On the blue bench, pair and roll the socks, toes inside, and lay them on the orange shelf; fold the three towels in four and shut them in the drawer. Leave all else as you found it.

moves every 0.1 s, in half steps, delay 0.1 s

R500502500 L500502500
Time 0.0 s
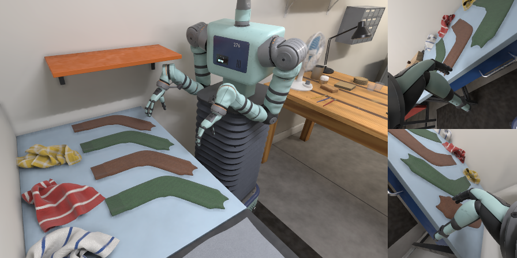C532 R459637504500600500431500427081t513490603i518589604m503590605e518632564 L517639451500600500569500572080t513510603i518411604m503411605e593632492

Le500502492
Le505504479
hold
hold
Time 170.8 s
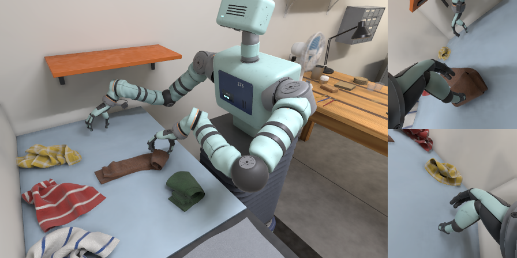C532 R397644474489599492418486444053t512507604i518572605m503572605e470634535 L473639427475597504596525488048t513491604i518430605m503430605e541603355

L508524499501508513500
L503524500
L502524501
L503524500
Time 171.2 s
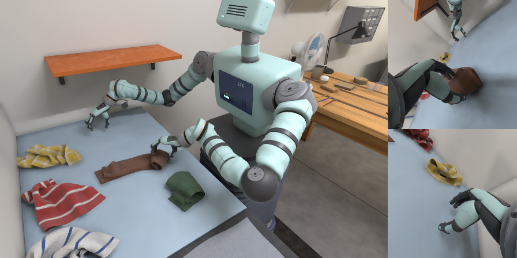C532 R397644474489599492418486444053t512507604i518572605m503572605e470634535 L474644427468595505593532484048t513491604i518430605m503430605e545608355

L503522500
L502522501t500497500i500503500m500503500
L500514500i500502500m500501500
L499506502502500501500t500492500i500505500m500502500
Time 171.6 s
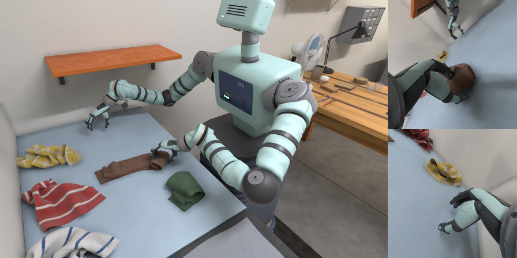C532 R397644474489599492418486444053t512507604i518572605m503572605e470634535 L474649427469595505593532484045t513490604i518431605m503431605e546610356

L497506500502500504500t500488499i500508499m500504499
L497504500t500490500i500506500
L497504500500500503500t500489498i500508499m500506499
L497502500499500504500t501490498i499508499m500506500
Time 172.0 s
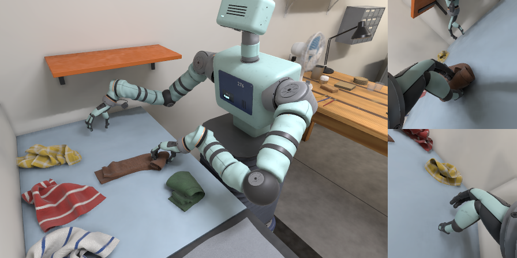C532 R397644474489599492418486444053t512507604i518572605m503572605e470634535 L473649427467594506593534484030t513479604i518438605m503435604e547611356

L499502502499500504500i499508499m500506500
L499502502502500504500t500494499i500506499m500505500
L497502500t500495499i500505499m500504499
L497504500500500503500t500495499i500505499m500504499
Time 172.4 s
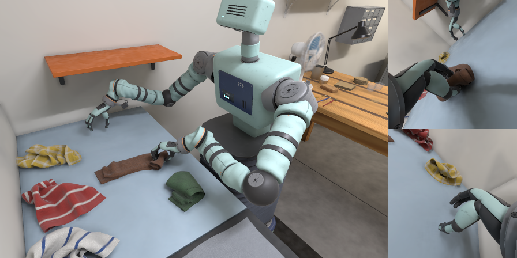C532 R397644474489599492418486444053t512507604i518572605m503572605e470634535 L473649427464593507592536485015t514471602i517445604m503441604e547612356

L497504500499500504500m500504500
L499502502t500496499i500505499
L499502502500500503500t500495499m500503500
L497504500502500504500i500505499m500503500
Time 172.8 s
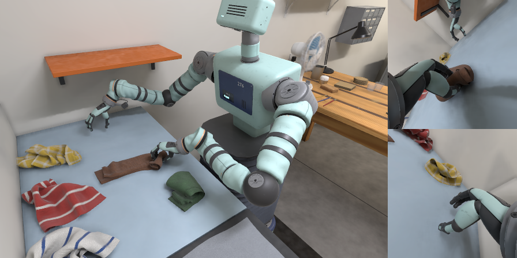C532 R397644474489599492418486444053t512507604i518572605m503572605e470634535 L472650428462592507591539484011t514469602i518447604m503444604e547613357

L497504500t500494499i500505499
L497504500500498503500i500506499m500503500
Lm500503499
L500504500499500502500t500494498i500507498m500504499
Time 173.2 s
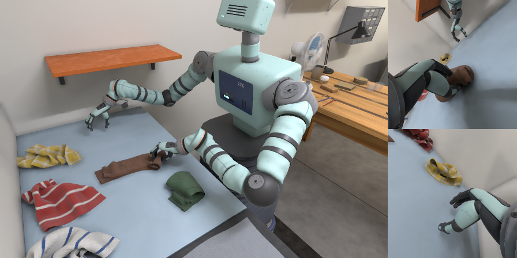C532 R397644474489599492418486444053t512507604i518572605m503572605e470634535 L471650428460591507590540485010t514469602i518447604m503445605e548614357

Lt500493498
hold
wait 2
Lm500504499
L506498502499500494500i499507498
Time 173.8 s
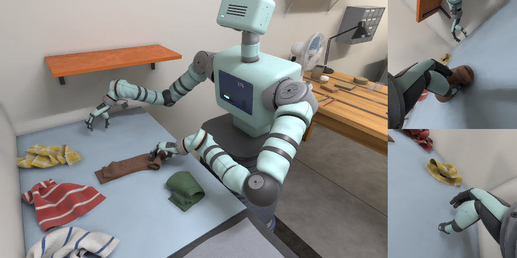C532 R397644474489599492418486444053t512507604i518572605m503572605e470634535 L471650428460592507590540485009t514469603i518448604m503446605e548614357

L515492503497498483500e476474495
L521486505496496475500
L524482507495496472500t500492497
L524482507498494472500i500507498
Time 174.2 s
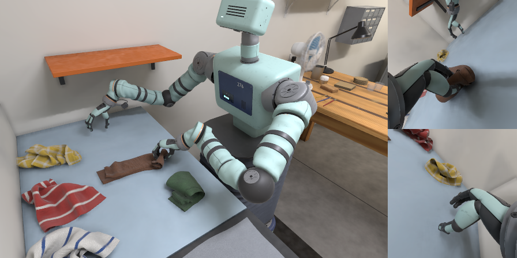C532 R397644474489599492418486444053t512507604i518572605m503572605e470634535 L475647429475597504596525487008t513469603i517448604m503447605e542609357

L523486506498492472500
L519486504497492473500
L519486504497492473500
L518488506497490473500
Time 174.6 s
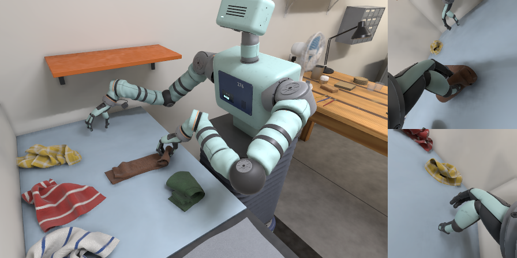C532 R397644474489599492418486444053t512507604i518572605m503572605e470634535 L480644430496600501600504492008t513469603i518449604m503448604e536602359

L518488506497490473500
L510490503500490473500
L497494500501488474500
L488496499500486476500
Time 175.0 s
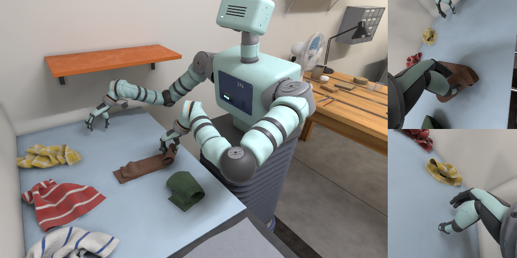C532 R397644474489599492418486444053t512507604i518572605m503572605e470634535 L482641430516599501599484501008t513470603i518449604m503448604e529595362

L487496498500488476500
L487496498502488477500t501491497m500503499
L485494497502488477500
L485498497503488475500
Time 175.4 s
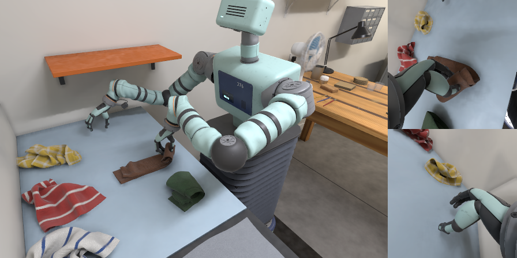C532 R397644474489599492418486444053t512507604i518572605m503572605e470634535 L479640430536593505592463511008t513470603i518449604m503448604e524590365

L483502496503486475500
L481504496506484475500
L478504497506484475500
L478504497506486475500
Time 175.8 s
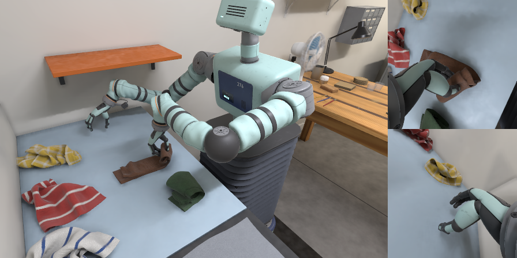C532 R397644474489599492418486444053t512507604i518572605m503572605e470634535 L474640429553583514581445520008t513470603i518450604m503448604e520587370

L479506495506486475500
L482508494506486477500
L483512496508488479500
L483514496507488480500
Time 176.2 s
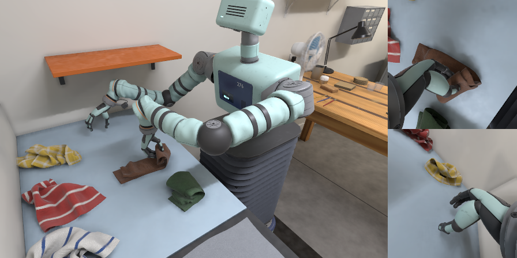C532 R397644474489599492418486444053t512507604i518572605m503572605e470634535 L471641429565573523569431523008t513470603i518450604m503448604e516587376

L483516496507490480500
L483516496508490481500
L483516496508490481500
L490512497506492485500
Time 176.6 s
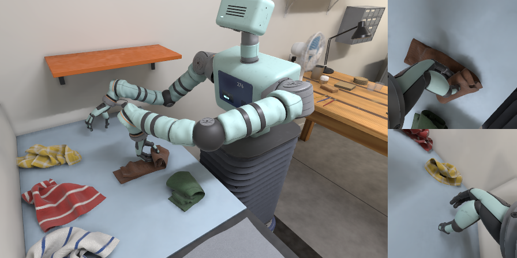C532 R397644474489599492418486444053t512507604i518572605m503572605e470634535 L466644428573560533555420524008t513470603i518450604m503448604e513589384

L498506499
hold
hold
hold
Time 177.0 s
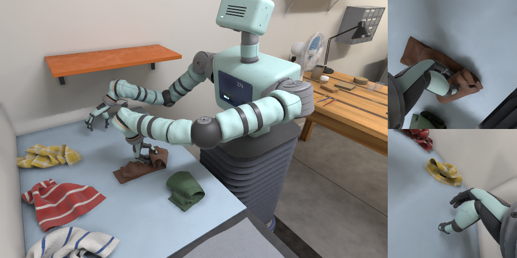C532 R397644474489599492418486444053t512507604i518572605m503572605e470634535 L466645428574557534552418524008t513470603i518450604m503448604e512590385

hold
L501500498
hold
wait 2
L500506497
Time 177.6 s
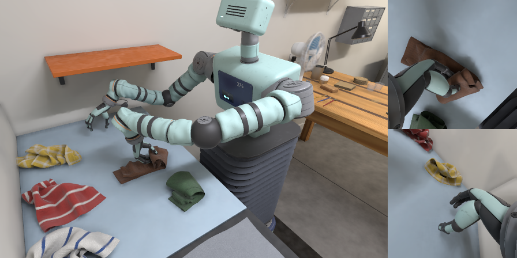C532 R397644474489599492418486444053t512507604i518572605m503572605e470634535 L466644428574557534552418524008t513470603i518450604m503448604e512590385

L495508497
L495504497
hold
L501498498t501494498i500504499m501502499
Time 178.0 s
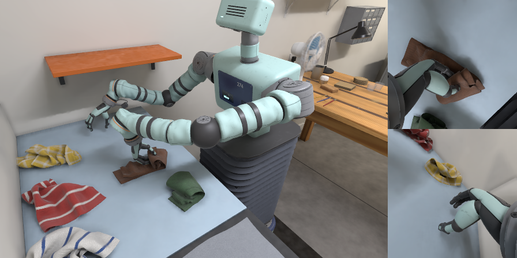C532 R397644474489599492418486444053t512507604i518572605m503572605e470634535 L464645427574557534552418524008t513470603i518450604m503448604e512590387

L501498498t500502500i500498500m500498500
L500498497t500509501i500492501m500493501
L498498499t500510501i500492501m500493501
L493496495t500510501i500493501
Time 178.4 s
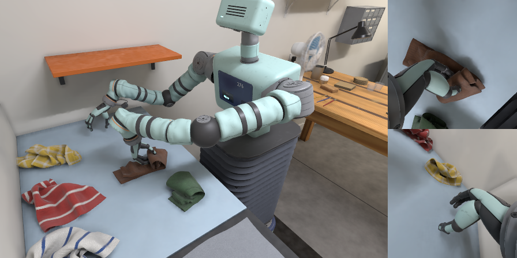C532 R397644474489599492418486444053t512507604i518572605m503572605e470634535 L464645427574557534552418524020t513476604i518443605m503443605e511590387

L486496492t500504500i500498500
L484496491t500501500
L484494491500500500500
L484494491
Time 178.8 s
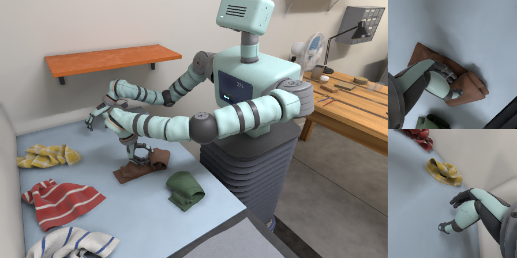C532 R397644474489599492418486444053t512507604i518572605m503572605e470634535 L460643425575557534552418524026t513481604i518441605m503441605e510589392

L484494491499502502500
L491484496495508514500
L498472499490512525500
L503468500489514529500
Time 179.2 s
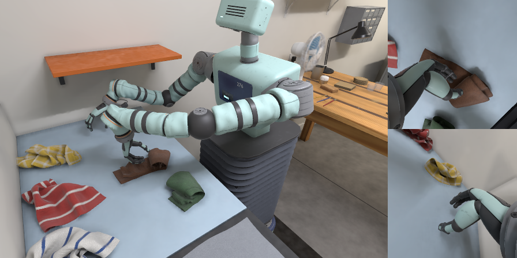C532 R397644474489599492418486444053t512507604i518572605m503572605e470634535 L457640424570565528561424524026t513480604i518441605m503441605e510586390

L504470501489514529500t500502500i500498500m500498500
L512478504491512530500
L521486508492508529500t500503500i500497500m500497500
L526492509492504529500i500497500
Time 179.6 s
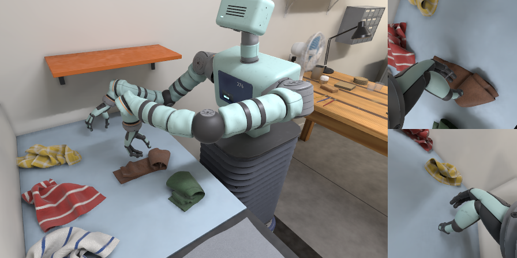C532 R397644474489599492418486444053t512507604i518572605m503572605e470634535 L459635425555582516578442523030t512482604i518439605m503439605e514582379

L526492509494504530500t500503500i500497500m500497500
L526492511495506528500t500503500i500497500m500497500
L526494511495506528500
L526494511494504530500t500504500i500497500m500497500
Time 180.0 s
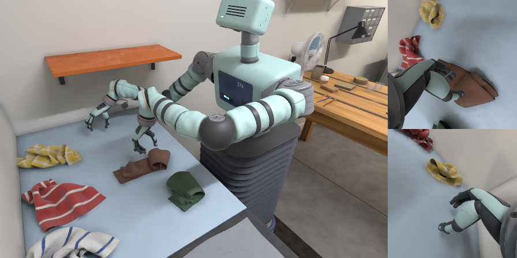C532 R397644474489599492418486444053t512507604i518572605m503572605e470634535 L463634427535593510590463522036t512485604i518436605m503436605e519581371

L527492510492504529500
L527494510492504529500t500504500i500496500m500496500
L525494510492506529500i500498500m500498500
L525494510492506529500t500504500i500496500m500496500
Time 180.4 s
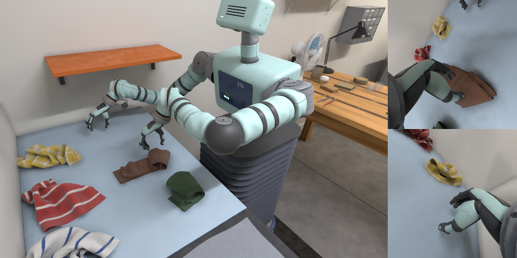C532 R397644474489599492418486444053t512507604i518572605m503572605e470634535 L469632429510599502597490520044t512489604i518432605m503432605e522580367

L526496509493504527500
L517498504498502516500
L506500502
L502502501500500500500
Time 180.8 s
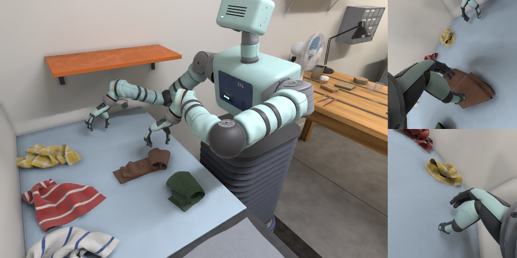C532 R397644474489599492418486444053t512507604i518572605m503572605e470634535 L471631430500600501598500518049t512492604i518430605m503429605e523581365

hold
L503502500499500502500t501501500i500498500m500499500
L507510500497502508500
L514520500497504515500t500502500m500498500
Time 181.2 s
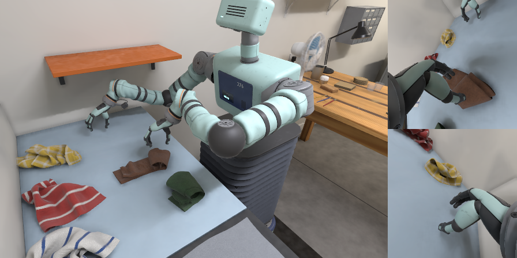C532 R397644474489599492418486444053t512507604i518572605m503572605e470634535 L471632430498600500598502518050t513492604i518429605m503429605e523581365

L516524502498504520500t500502500i500499500
L514526500498502520500t500502500i500498500m500498500
L513524502497502518500t500502500
L515524503496504519500t500502500i500498500m500498500
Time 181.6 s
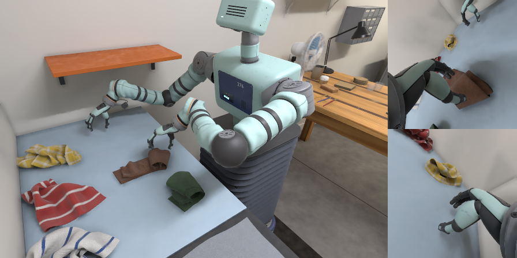C532 R397644474489599492418486444053t512507604i518572605m503572605e470634535 L473637430483599498597517515054t513494604i518427605m503427605e525589364

L516526502496504519500t500502500
L514526500497502518500
L509524501499502512500
L504522501
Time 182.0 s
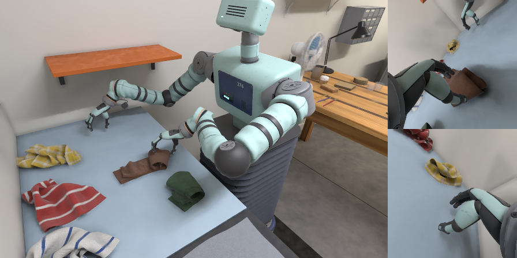C532 R397644474489599492418486444053t512507604i518572605m503572605e470634535 L475642431471596496595530513057t513496604i518426605m503426605e528596363

L503524500
L502524501
L502524501
L503522500t500497500i500503500m500503500
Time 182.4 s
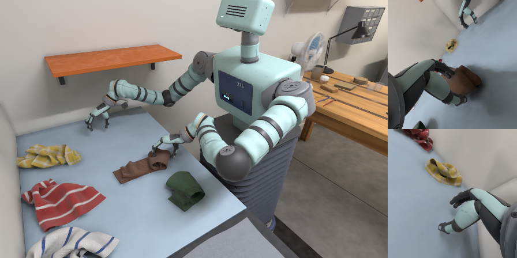C532 R397644474489599492418486444053t512507604i518572605m503572605e470634535 L475647431471596496595530512057t513496604i518426605m503426605e529599364

L500514500500500503500t500495500m500501500
L497506500499500504500t500491500i500506500m500503500
L498504499500500507500t500495500m500504500
L498504499499500509500t500495500i500505500m500505500
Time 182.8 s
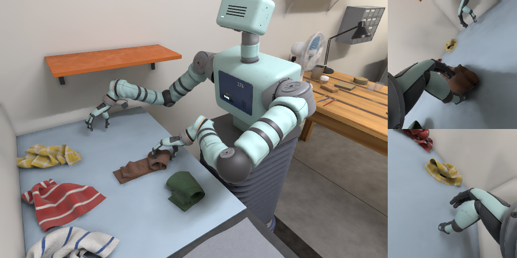C532 R397644474489599492418486444053t512507604i518572605m503572605e470634535 L475649431468595496594533512047t513489604i518431605m503429605e529601364

L496504499499500509500t500496500i500505500m500505500
L496504499500500507500i500505500m500505500
L497506498498500506500t500497500i500505500m500505500
L496506499497500508500t500497500i500505500m500507500
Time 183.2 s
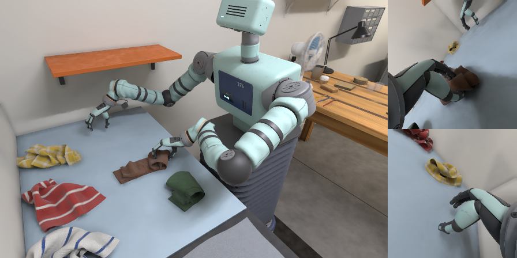C532 R397644474489599492418486444053t512507604i518572605m503572605e470634535 L473649430463593495592538512037t513485604i518436605m503434605e530602364

L496506499500500507500t500497500i500505500m500505500
L497506498500500507500t500495501i500507500m500507500
L497506498499500509500t500491501i500505500
L496506499499500509500t500490501i500507500m500507500e498500503
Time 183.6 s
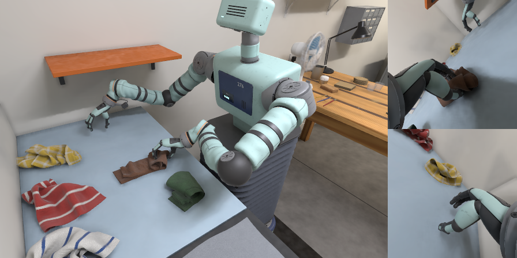C532 R397644474489599492418486444053t512507604i518572605m503572605e470634535 L472649430457590495590543512025t513479605i518442605m503441606e530604365

L496506499500500507500t500496500
L496504499500500507500t500495500i500506500m500506500
L497504498500500507500t500494499i500506499m500507499
L497506498498500506500i500507499m500507499
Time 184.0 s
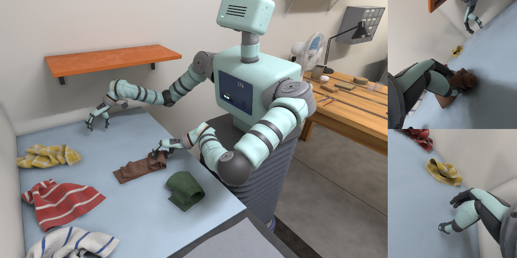C532 R397644474489599492418486444053t512507604i518572605m503572605e470634535 L471649430452588494587548511015t513474605i518447606m503446606e530604365

L498506499499498504500t499497499i500507499m500507499
Lt499498499m500502499
L500504500500500500500t500496499i499503499m501503499
Lt500490498i499506498m501504498
Lt501485496i499509497m501507498
